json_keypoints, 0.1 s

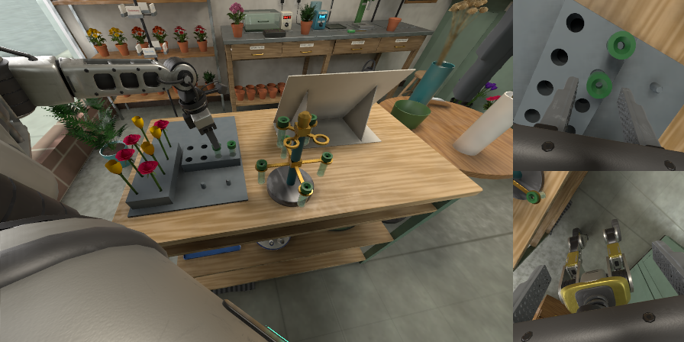R 327 -96 422, 0 0 -100, 0 -100 0, 110. L 442 390 117, 17 -11 -98, -57 -82 -1, 43. Base. Head 30 48. Camera 108 39 484, 58 33 -74, 50 -87 0
{"right": {"points": [327.4, -96.3, 542.3, 327.5, -31.2, 422.4, 327.4, -161.2, 422.3]}, "left": {"points": [421.8, 403.0, 234.4, 424.2, 363.7, 116.7, 460.7, 415.6, 117.1]}, "base": [0.0, 0.0, 0.000], "head": [0.523, 0.838]}

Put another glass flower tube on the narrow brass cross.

{"right": {"points": [327.2, -96.3, 542.4, 327.4, -31.2, 422.5, 327.2, -161.2, 422.3]}, "left": {"points": [424.9, 401.4, 216.3, 427.5, 362.1, 98.6, 463.9, 414.0, 99.2]}, "base": [-0.1, 0.0, 0.000]}
